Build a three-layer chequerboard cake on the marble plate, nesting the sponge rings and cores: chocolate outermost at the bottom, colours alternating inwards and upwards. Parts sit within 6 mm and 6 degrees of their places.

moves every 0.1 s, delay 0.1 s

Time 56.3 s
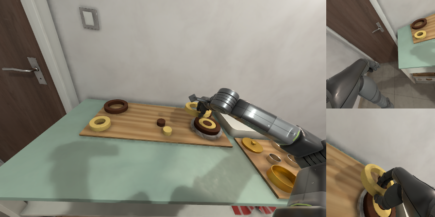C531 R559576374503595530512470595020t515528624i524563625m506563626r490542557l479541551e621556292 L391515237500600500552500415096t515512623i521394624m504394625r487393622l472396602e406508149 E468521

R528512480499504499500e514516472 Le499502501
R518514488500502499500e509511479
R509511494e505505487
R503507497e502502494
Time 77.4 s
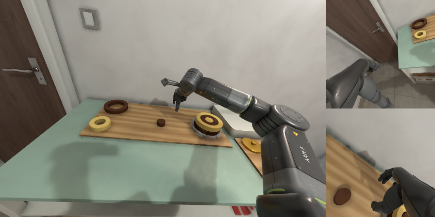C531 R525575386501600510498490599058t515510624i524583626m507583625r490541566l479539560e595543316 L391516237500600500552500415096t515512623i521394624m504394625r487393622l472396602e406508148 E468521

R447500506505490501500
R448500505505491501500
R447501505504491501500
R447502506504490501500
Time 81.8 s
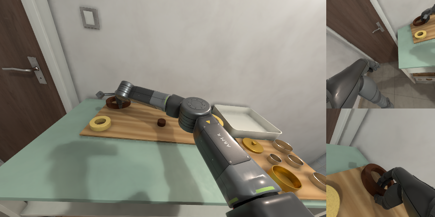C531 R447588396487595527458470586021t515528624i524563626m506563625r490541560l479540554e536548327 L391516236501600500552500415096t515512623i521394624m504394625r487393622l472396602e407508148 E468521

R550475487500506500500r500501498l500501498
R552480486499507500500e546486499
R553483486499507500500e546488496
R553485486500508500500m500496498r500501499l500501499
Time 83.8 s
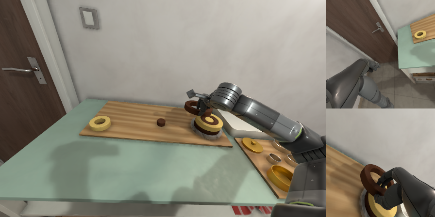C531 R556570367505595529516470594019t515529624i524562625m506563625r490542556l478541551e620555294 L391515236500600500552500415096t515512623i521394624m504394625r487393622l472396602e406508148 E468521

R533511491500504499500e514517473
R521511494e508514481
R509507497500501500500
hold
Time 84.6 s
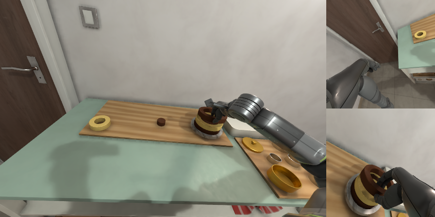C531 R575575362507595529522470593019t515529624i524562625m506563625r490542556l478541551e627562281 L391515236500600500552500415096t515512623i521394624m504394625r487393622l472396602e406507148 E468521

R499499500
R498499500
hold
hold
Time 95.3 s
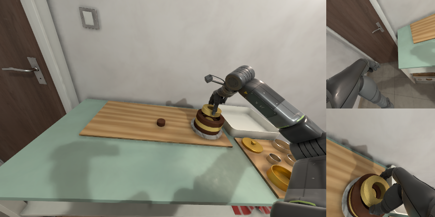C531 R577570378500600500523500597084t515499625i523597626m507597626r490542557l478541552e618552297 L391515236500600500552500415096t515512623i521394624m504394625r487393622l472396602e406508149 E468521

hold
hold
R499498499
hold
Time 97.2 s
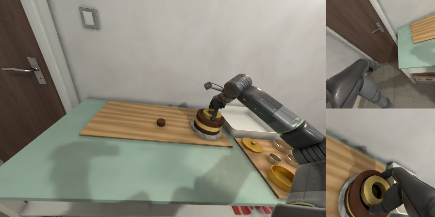C531 R579577378501600500524500597083t516499625i523597626m506597625r490542557l478541552e619554295 L391515236500600500552500415096t515512623i521394624m504394625r487393622l472396602e406508149 E468521

hold
hold
Rt500503500i500498500m500499500
R500498499t500499500i500501500m500501500
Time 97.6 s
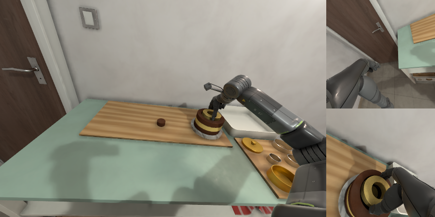C531 R579577378501600500524500597083t516499625i523597626m506597625r490542557l478541552e619554295 L391515236500600500552500415096t515512623i521394624m504394625r487393622l472396602e406508148 E468521

hold
Rt500498500i500502500m500502500
R499498499t500498500i500502500m500502500
Rt500495500i500505500m500506500r500500502l500500502
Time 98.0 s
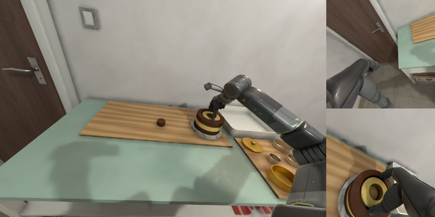C531 R579577378500600500524500597087t515497625i523599626m506598625r490542557l478541552e619554295 L391515236500600500552500415096t515512623i521394624m504394625r487393622l472396602e406508149 E468521

Rt500493499i500505499m500507500r500500503
R499497500t500494499m500505500r500500504l501498505
R495490500500499500500r500498505l500499503
R487484499500498500500i500501500r500498504l500500503
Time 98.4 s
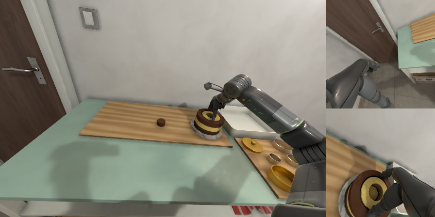C531 R579576378500600500524500597096t515490624i524604625m506605625r490542561l478540556e619554296 L391515236500600500552500415096t515512623i521394624m504394625r487393622l472396602e406508149 E468521

R471484499500496500500t500499500r500498503l500500502
R455488500500494500500r500500502
R446493500500491500500r500500502e480485519
R444497500500489500500l501500501e479483518
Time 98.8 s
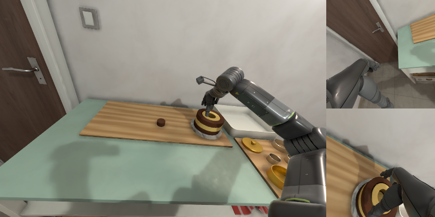C531 R564571378500600500516500599096t515489623i524605625m506605625r490540565l478539558e614551301 L391515236500600500552500415096t515512623i521394624m504394625r487393622l472396602e406508149 E468521

R444501500500488500500l501500501
R444504500500488501500
R444508500500487501500
R445511500501488501500
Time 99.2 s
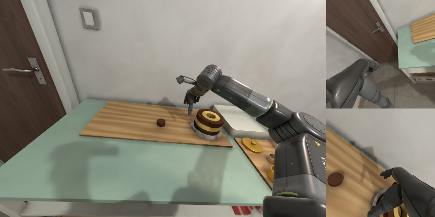C531 R540572379500600500499500600096t515489623i524605625m506605625r490540566l479539559e605545310 L391516237500600500552500415096t515512623i521394624m504394625r487393622l472396602e406508149 E468521

R447515500501489501500
R449520499500491501500e474495516
R456527499500493500500
R466531500500495500500
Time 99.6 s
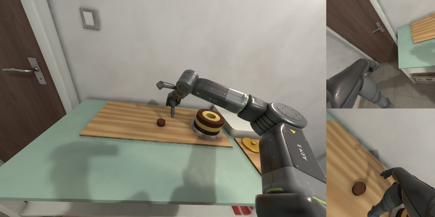C531 R518580379500600500484500599096t515489623i524605625m506605625r490540566l479539559e594542317 L391516237500600500552500415096t515512623i521394624m504394625r487393622l472396602e406508148 E468521

R480530500
R491524499501499501500
R498512499
hold
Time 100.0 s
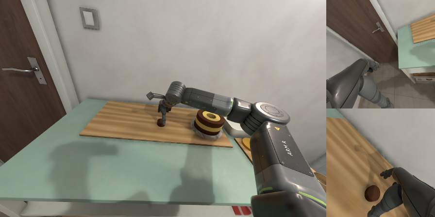C531 R510592379500600500480500598096t515489623i524605625m506605625r490540566l479539559e587545321 L391516236500600500552500415096t515512623i521394624m504394625r487393622l472396602e406508148 E468521

hold
R500499499
Rt500502501i500497501m500497500
R501503500t500508501i500492501m500492500
R501506500t500512501i500488501m500488500
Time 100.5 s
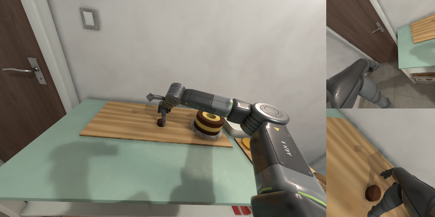C531 R510593379500600500480500598096t515489624i524604625m506605625r490540566l479539559e587545321 L391516237500600500552500415096t515512623i521394624m504394625r487393622l472396602e406508148 E468521

R501510500499500500500t500512501i500489500m500488500
R501511499i500491499m500488500
R501511499t500504499i500490500m500488500
R500508499t500502498i500489500m500488500
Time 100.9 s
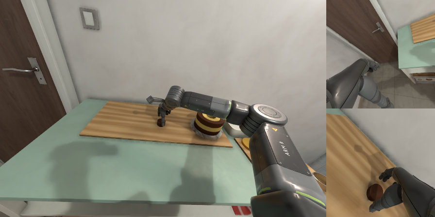C531 R510596379500600499480500598075t515502627i523591626m506592625r490540566l479539559e587547321 L391516237500600500552500415096t515512623i521394624m504394625r487393622l472396602e406508148 E468521

R500504499t500506499i500488500m500488500
Rt500509500i500489500m500489500
Rt499511500i500495500m500495500
Rt500511500i500495500m500496500
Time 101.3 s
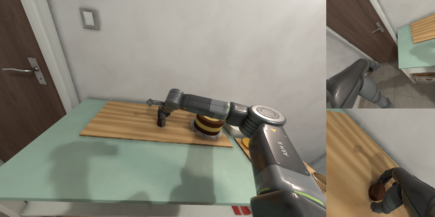C531 R510599379500600499480501598052t515509625i523576626m506575625r490540566l479539559e587548321 L391516237500600500552500415096t515512623i521394624m504394625r487393622l472396602e406508148 E468521

Rt500505500
R501499500t500500499m500496499r500500499
R501494500t500503499i500496499m500495498r500500497l500500498
R501484499t500505499
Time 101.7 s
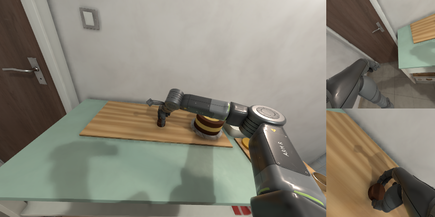C531 R510599379500600499480501598044t515514625i524573626m506573626r490540566l479539559e587548321 L391516237500600500552500415096t515512623i521394624m504394625r487393622l472396602e406508148 E468521

R504470499t501508499i500496499m500495499r500500497l501500497
R510459499501501500500r500500497
R520454499501502500500l501501498
R530456498500504500500t500507500r500500497l500500498e516488490
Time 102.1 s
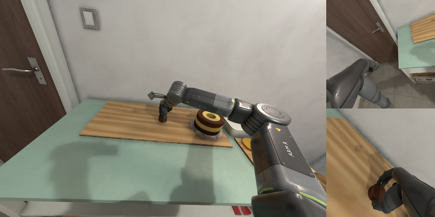C531 R512589379500600500481500598042t515514624i524571625m506571625r490540562l479539556e589545320 L391516236500600500552500415096t515512623i521394624m504394625r487393622l472396602e406508148 E468521

R538461499499506500500i500496500l500500498e519490486
R544468499500508500500
R548474499500509500500r500501498l500501498
R550480499500510499500
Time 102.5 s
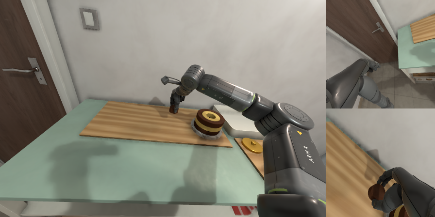C531 R527573379499600500489500599041t515515624i524570625m506570625r490540560l479540554e597541315 L391516237500600500552500415096t515512623i521394624m504394625r487393622l472396602e406508148 E468521

R552484499500511499500
R553489499500512499500t500505499i499498499r500501499
R553493499500512500500t500504500m500498500r500501500l500500501
R554497499500511500500
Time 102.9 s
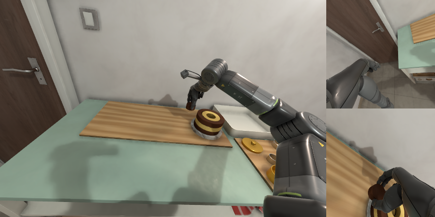C531 R549566379500600500505500600040t515515624i524570625m506570625r490541558l479541552e607544308 L391516237500600500552500415096t515512623i521394624m504394625r487393622l472396602e406508149 E468521

R552501499500510499500r499500501
R548506499500508499500t500506499i500497500m500496499
R538511499500506500500
R525514499
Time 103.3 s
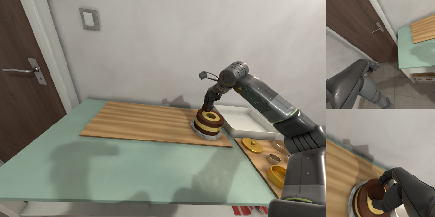C531 R571567379500600500519500598040t515515625i523570625m506570625r490541559l478541553e615550301 L391516237500600500552500415096t515512623i521394624m504394625r487393622l472396602e406508149 E468521

R512512499500501499500
hold
R500500500
hold
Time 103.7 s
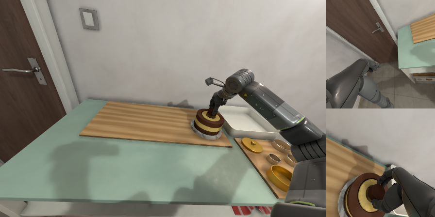C531 R578572379500600500522500597039t515516624i524569625m506569625r490541559l478541553e618553297 L391516237500600500552500415096t515512623i521394624m504394625r487393622l472396602e405508149 E468521

hold
R500503500
R500507500
R500510500
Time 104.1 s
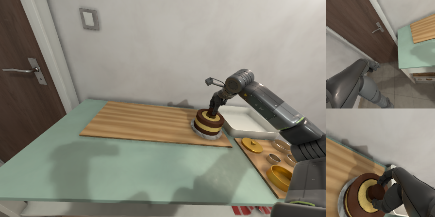C531 R578572379500600500522500597039t515516624i524569625m506569625r490541559l478541553e618553297 L391516237500600500552500415096t515512623i521394624m504394625r487393622l472396602e406508149 E468521

R500511500
R500510499
R499507499
R499503499
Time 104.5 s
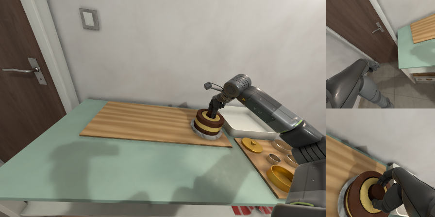C531 R579577379500600500522500597039t515516624i524569625m506569625r490541559l478541553e619554296 L391516237500600500552500415096t515512623i521394624m504394625r487393622l472396602e406508149 E468521

hold
hold
Rt501503500i500499500m500498500
Rt500499500i500499500m500499500
R500498500i500501500m500501500
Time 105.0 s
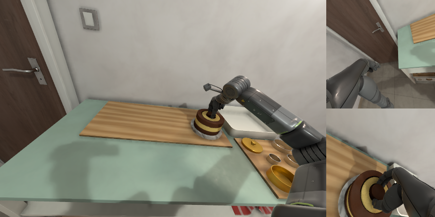C531 R578578379500600500522500597039t515516624i524569625m506569625r490541559l478541553e619554296 L391516237500600500552500415096t515512623i521394624m504394625r487393622l472396602e406508149 E468521

Rt500498500i500502500m500502500
Rt500498500i500503500m500503500
Rt500497500i500503500m500503500
Rt500493500i500512500m500512500r500500502l500500502
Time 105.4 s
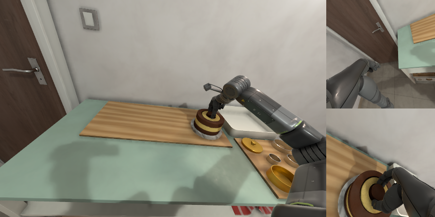C531 R579578379500600500522500597043t515513624i524571626m506571625r490541559l478541553e619554296 L391516237500600500552500415096t515512623i521394624m504394625r487393622l472396602e406508149 E468521

R499497499t500489500i500516500m500516500l500500503
R499491499t500488500i500517500m500517500
R499482498t500493500r500500502
R499472495t500498500l500500502
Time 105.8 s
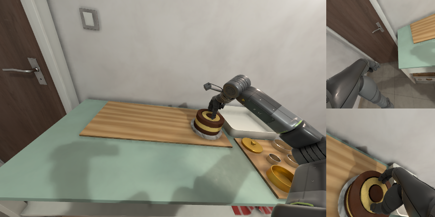C531 R578577379500600500522500597064t515505624i524584626m506584626r490541561l478541555e619554296 L391516237500600500552500415096t515512623i521394624m504394625r487393622l472396602e406508149 E468521

R498465491t500501500r500500502
R496462484500500501500r500500502
R494463477r500500502
R493471473r500500502
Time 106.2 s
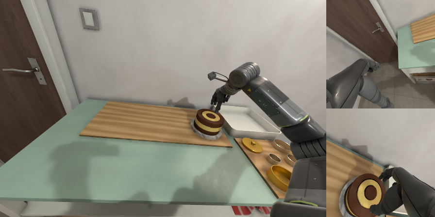C531 R578563375500600500522500597075t515501624i524591626m506591626r490541563l478541558e617552298 L391516237500600500552500415096t515512623i521394624m504394625r487393622l472396602e406508149 E468521

R493479472l501499501
R495486476r500499501
R496491482r500499501
R497496491l501499501
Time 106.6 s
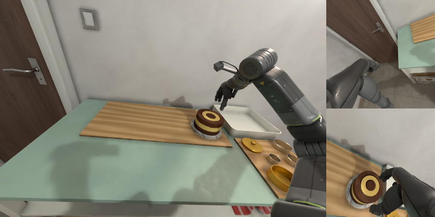C531 R575554366499600501522499597075t515501624i524591626m506591626r490541565l478540558e618551297 L391516237500600500552500415096t515512623i521394624m504394625r487393622l472396602e406508149 E468521

R499498497
hold
hold
hold
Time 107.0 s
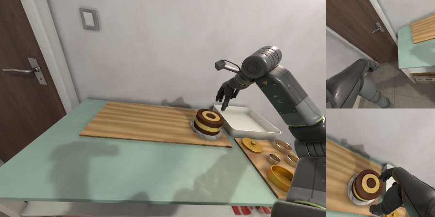C531 R575553362500600500522500597075t515501624i524591626m506591626r490540566l479539560e618551297 L391516237500600500552500415096t515512623i521394624m504394625r487393622l472396602e406508149 E468521

R499499499
hold
hold
hold
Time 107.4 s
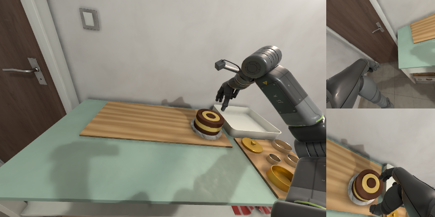C531 R575553362500600500522500597075t515501624i524591626m506591626r490540566l479539560e618551297 L391516237500600500552500415096t515512623i521394624m504394625r487393622l472396602e406508149 E468521

hold
hold
hold
hold
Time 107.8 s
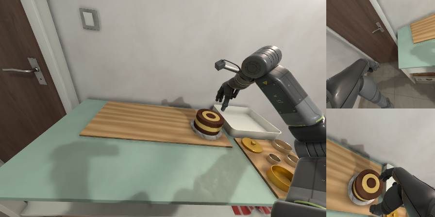C531 R575553362500600500522500597075t515501624i524591626m506591626r490540566l479539560e618551297 L391516237500600500552500415096t515512623i521394624m504394625r487393622l472396602e406508149 E468521

done
